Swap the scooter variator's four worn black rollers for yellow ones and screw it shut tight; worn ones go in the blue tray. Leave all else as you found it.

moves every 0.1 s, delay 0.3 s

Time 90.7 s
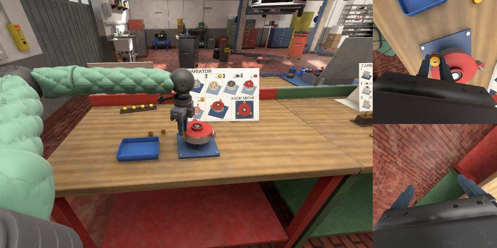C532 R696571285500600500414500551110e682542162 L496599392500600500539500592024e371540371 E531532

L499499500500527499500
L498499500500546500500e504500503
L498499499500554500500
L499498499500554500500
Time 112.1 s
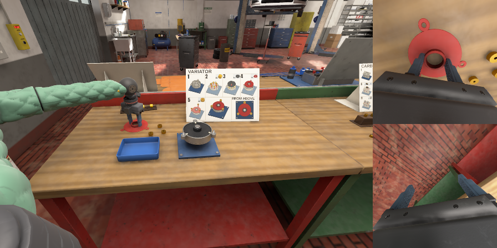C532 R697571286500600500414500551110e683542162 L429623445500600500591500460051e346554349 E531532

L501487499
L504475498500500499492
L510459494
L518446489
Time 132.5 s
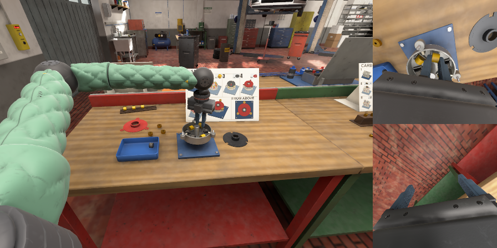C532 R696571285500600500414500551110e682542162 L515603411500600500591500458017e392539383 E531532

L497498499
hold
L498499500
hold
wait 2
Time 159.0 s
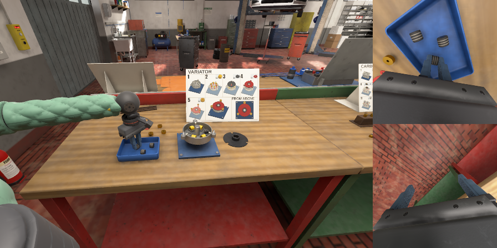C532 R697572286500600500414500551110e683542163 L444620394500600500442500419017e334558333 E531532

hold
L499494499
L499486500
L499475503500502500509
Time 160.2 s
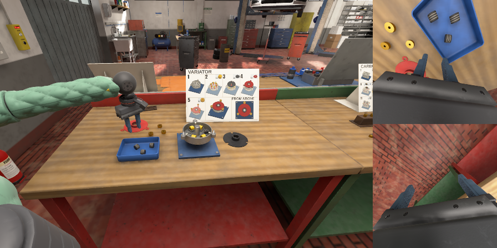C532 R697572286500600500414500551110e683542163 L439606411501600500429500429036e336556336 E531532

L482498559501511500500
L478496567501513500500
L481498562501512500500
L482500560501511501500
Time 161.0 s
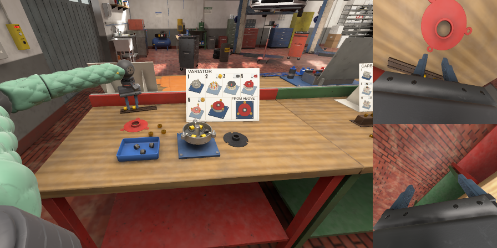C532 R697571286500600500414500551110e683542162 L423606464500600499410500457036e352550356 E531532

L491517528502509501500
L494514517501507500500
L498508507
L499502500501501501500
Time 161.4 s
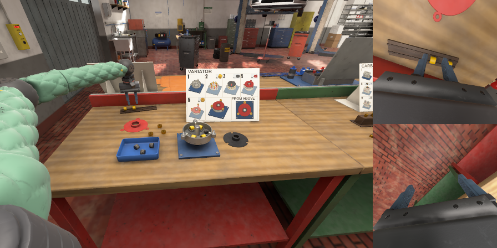C532 R696572285500600500414500551110e683542162 L417610485500600499404500472036e365548367 E531532

L500500498
hold
hold
hold
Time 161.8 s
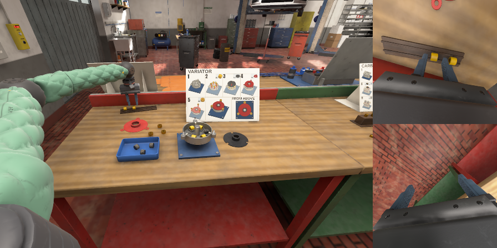C532 R696571285500600500414500551110e683542161 L416614488500600500403500477036e369550370 E531532

L500506500500498500500
L500513500500497500500
L500512500500498500500
L501506499500499500464
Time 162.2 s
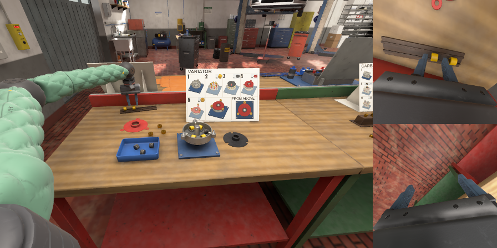C532 R696571285500600500414500551110e683542162 L416614488500600500403500476036e369550370 E531532

L501501498
L500499498
hold
hold
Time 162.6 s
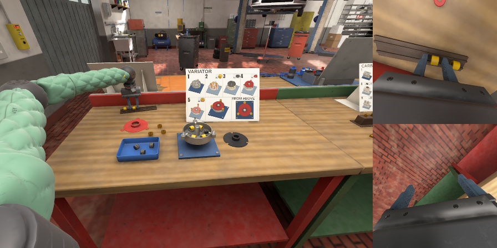C532 R696571285500600500414500551110e683542162 L416619488500600500404500474036e370551371 E531532

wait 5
L500497498
hold
hold
hold
L501489498
L503478496500498500500
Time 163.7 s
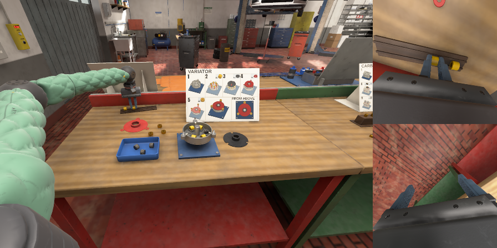C532 R696571285500600500414500551110e683542162 L416619488500600500404500474017e369551371 E531532

L509462489500492500500
L517449482500486500500e499486498
L527442471500483500500e496483495
L537445462500483500500
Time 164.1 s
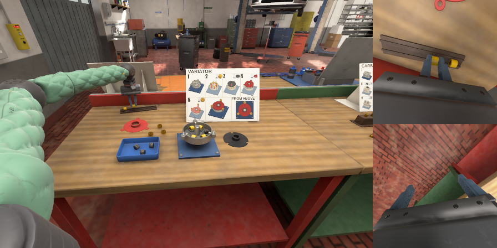C532 R696571285500600500414500551110e683542161 L417614487500600500404500471017e369550370 E531532

L543461457500482500500
L544479455499482499500
L545491454499482499500
L546498454499482499500e502496501
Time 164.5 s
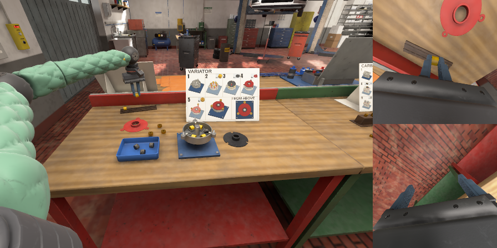C532 R696571285500600500414500551110e683542162 L430591474499600501415500448017e364544366 E531532

L544500455499482499500
L544499454499482500500
L545499453499483500500
L546499453499482499500
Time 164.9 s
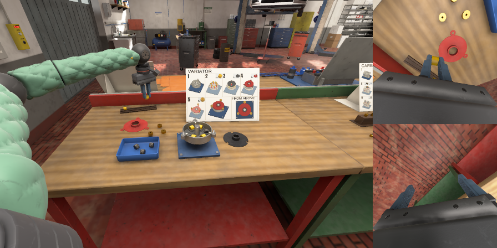C532 R696571285500600500414500551110e683542162 L449587455500600501432500426017e361543364 E531532

L547499453500482499500e514494511
L546499454500482500500e517492513
L544499455499482500500e520493515
L543500456499483499500e521493515
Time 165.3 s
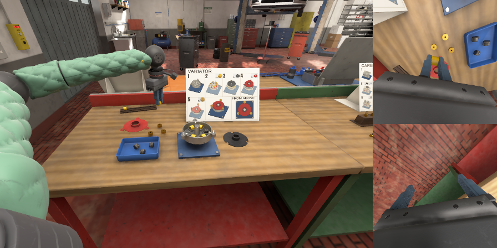C532 R696571285500600500414500551110e683542162 L468587435500600500455500411017e363543365 E531532

L543499456500483499500e524491516
L541499457500482499500e527491517
L533501465499482499500e525492515
L525504474499483500500
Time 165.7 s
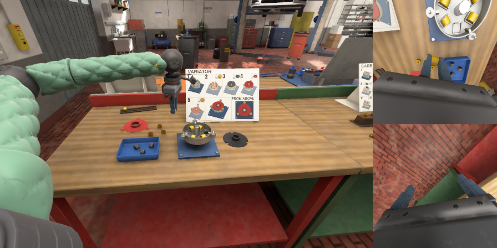C532 R696572285500600500414500551110e682542162 L488588416500600501480500402017e369540369 E531532

L515517484499488500500
L506529492500494499500
L500531498500498499500
L498526499
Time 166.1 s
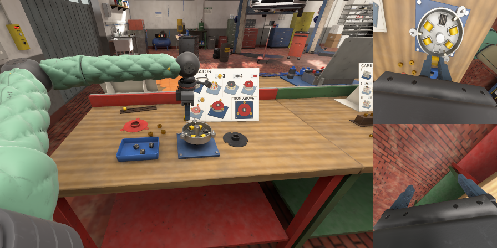C532 R696572285500600500414500551110e682542162 L500588404500600500503500400017e377536375 E531532

L499516499
L499506500
L499500500
hold
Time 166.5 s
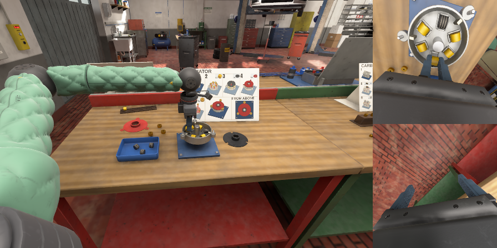C532 R696571285500600500414500551110e682542162 L502602401500600500509500400017e378540376 E531532

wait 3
L498499500
hold
L498499500
hold
hold
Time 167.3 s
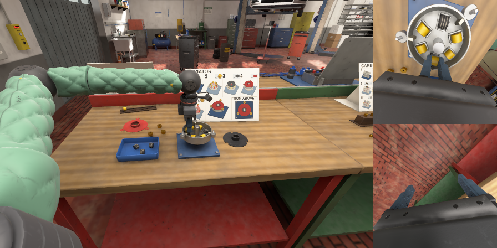C532 R696571285500600500414500551110e682542162 L502603402500600500508500400017e378541376 E531532

hold
L498501500
L498504500
L499505499e505498503
L499505499
L499504500
L499504500
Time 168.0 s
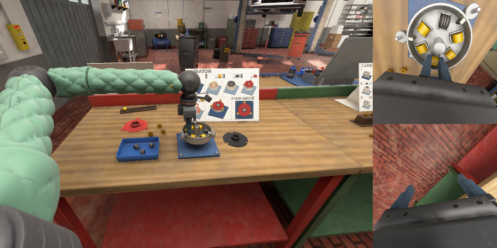C532 R696571285500600500414500551110e682542162 L502604402500600500508500400017e378542376 E531532

hold
hold
hold
hold
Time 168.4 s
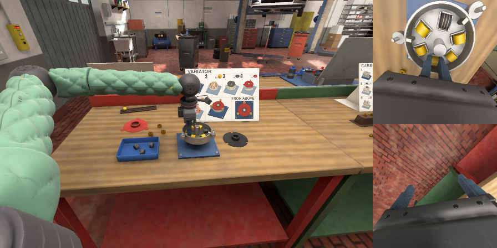C532 R696572285500600500414500551110e682542162 L502607402500600500508500400017e378541376 E531532

L499500499500500500510
L499500499500500500506
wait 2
L498495500
L498489500
L499478499
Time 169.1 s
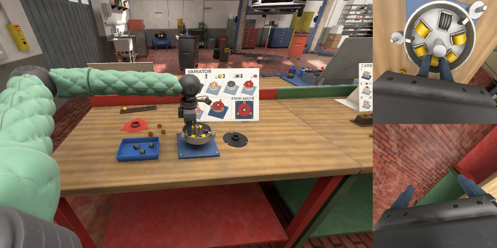C532 R696572285500600500414500551110e682542162 L502607402500600500508500400023e378541376 E531532

L499464499
L503460500
L512472501
L524487502e528487514
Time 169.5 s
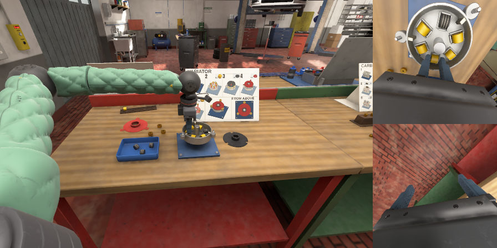C532 R696572285500600500414500551110e682542162 L502604402500600500508500400023e378540376 E531532

L536496503
L538504503
L527514502
L512520501
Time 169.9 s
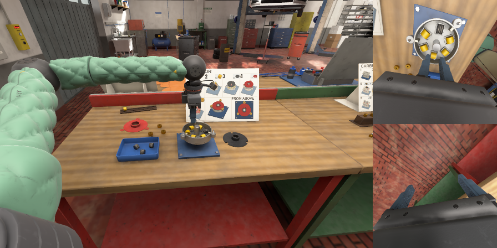C532 R696571286500600500414500551110e683542162 L508590403500600500508500400023e384535379 E531532

L502520499
L499517499
L499509499
hold
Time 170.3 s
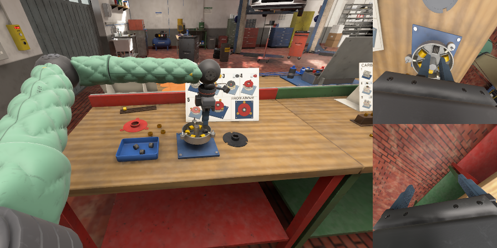C532 R696572285500600500414500551110e681542162 L520596404499600500508500400023e394535384 E531532

hold
hold
L498499500
hold
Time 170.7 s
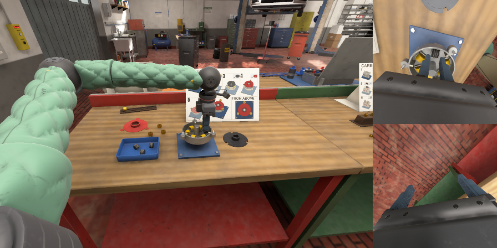C532 R696571285500600500414500551110e682542162 L521601403500600500508500400023e395537385 E531532

hold
L498504500
L499508500
L499510499
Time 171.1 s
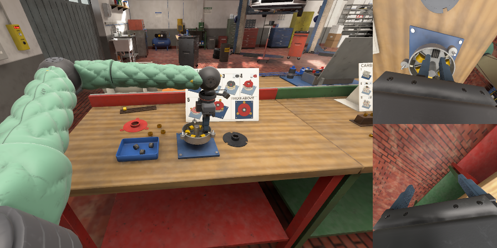C532 R696572285500600500414500551110e682542162 L520601403500600500508500400023e395537384 E531532

L499509499e506502503
L498507500
L498504500500500500477
hold
